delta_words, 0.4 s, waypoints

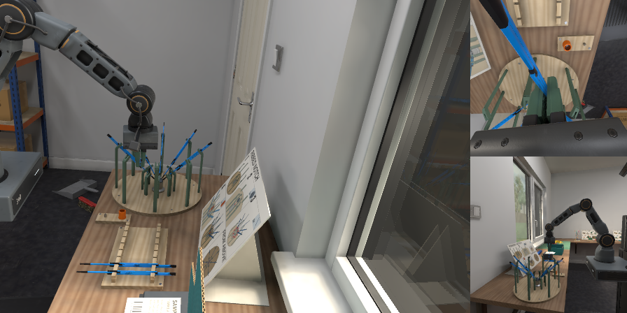R -226 449 960, -1 100 6, -96 1 -27, 2. Base. Camera 664, 5 38 92, 99 -13 0

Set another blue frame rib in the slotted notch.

R left 23 up 8 away 80 tipnear 8 cw 27 close 2 B500500500
